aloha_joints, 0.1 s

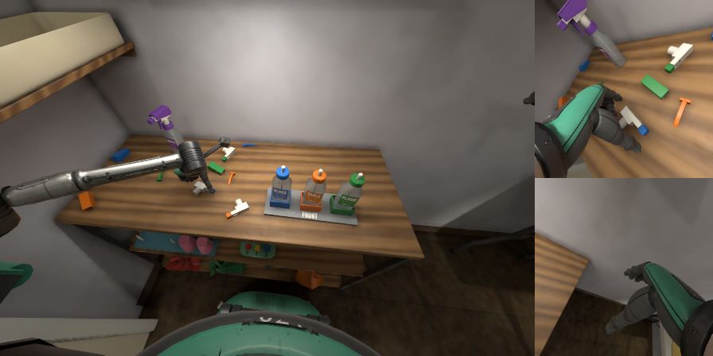R joints 68 88 -40 97 80 -77 18, 490 -498 351, 0 0 -100, 99 -17 0, 96, tips 15 -12 123, 21 106 124, 4 106 125, -13 107 122, -28 104 102. L joints 64 59 -82 111 33 -88 110, 481 284 53, 0 -4 -100, -62 -79 3, 65, tips 15 8 124, 14 -99 126, 6 -43 74, -10 -40 66, -22 -39 59. Torso joints 259. Base. Camera 127 9 546, 62 8 -78, 11 -99 -1
[1.125, 1.034, -1.431, 1.942, 0.582, -1.529, 1.922, 0.67, 0.015, 0.008, 0.124, 0.014, -0.099, 0.126, 0.006, -0.043, 0.074, -0.010, -0.040, 0.066, -0.022, -0.039, 0.059, 1.182, 1.530, -0.691, 1.687, 1.397, -1.339, 0.311, 1.00, 0.015, -0.012, 0.123, 0.021, 0.106, 0.124, 0.004, 0.106, 0.125, -0.013, 0.107, 0.122, -0.028, 0.104, 0.102, 0.259, 0.000, 0.000, 0.000]

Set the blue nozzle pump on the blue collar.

[1.105, 0.936, -1.409, 1.857, 0.594, -1.678, 2.078, 0.67, 0.015, 0.008, 0.124, 0.014, -0.101, 0.125, 0.006, -0.043, 0.074, -0.010, -0.040, 0.066, -0.022, -0.039, 0.059, 1.182, 1.530, -0.691, 1.688, 1.398, -1.339, 0.311, 1.00, 0.015, -0.012, 0.123, 0.021, 0.106, 0.124, 0.004, 0.106, 0.125, -0.013, 0.107, 0.122, -0.028, 0.104, 0.102, 0.259, 0.000, 0.000, 0.000]
